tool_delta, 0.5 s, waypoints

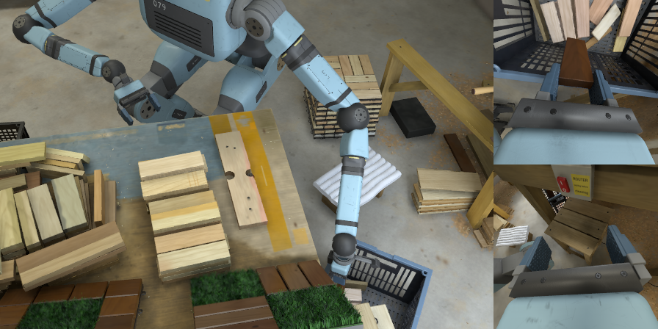R -312 1179 1184, 59 41 -69, -76 0 -65, 94. L 344 1544 813, 11 99 -5, -43 0 -90, 50. Camera 1865, 1 77 64, 100 -2 0

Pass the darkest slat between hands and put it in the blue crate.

R500500500 L501445573499501501490
